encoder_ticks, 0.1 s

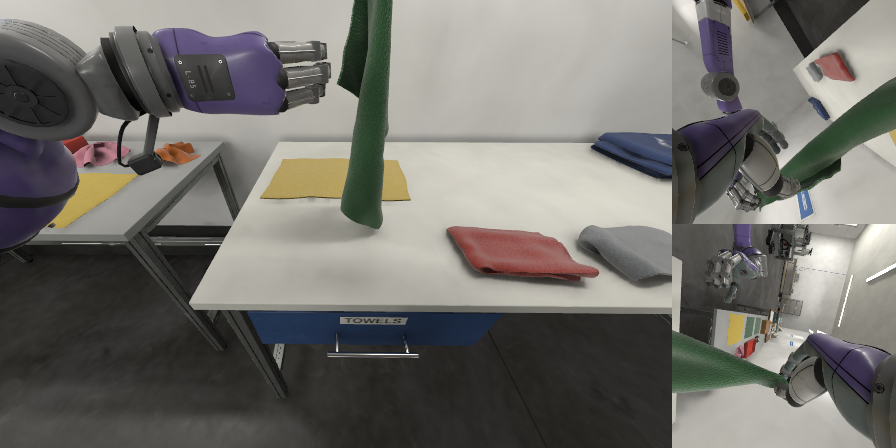R joints 160 7 -52 5 117 -86 -118, 678 -65 1312, 78 46 -42, -45 88 13, 0, tips 18 43 122, 21 59 125, 4 57 125, -12 53 122. L joints 99 52 -37 124 86 -35 -84, 544 52 1127, 91 -41 0, 41 91 0, 48, tips 15 -15 124, 21 -78 125, 4 -78 125, -13 -79 122. Torso joints 279. Base. Head 0 40. Camera 209 0 1170, 76 0 -65, 0 -100 0
3864,2127,1460,2102,3384,1074,700,0,18,43,122,21,59,125,4,57,125,-12,53,122,3178,2643,1628,3458,3031,1647,1097,48,15,-15,124,21,-78,125,4,-78,125,-13,-79,122,279,0,0,2048,2049,2505

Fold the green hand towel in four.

3864,2126,1460,2100,3384,1074,699,0,17,54,118,20,49,122,5,53,123,-12,53,122,3178,2643,1628,3459,3031,1647,1097,47,15,-15,124,21,-78,125,4,-78,125,-13,-79,122,279,0,0,2048,2049,2505
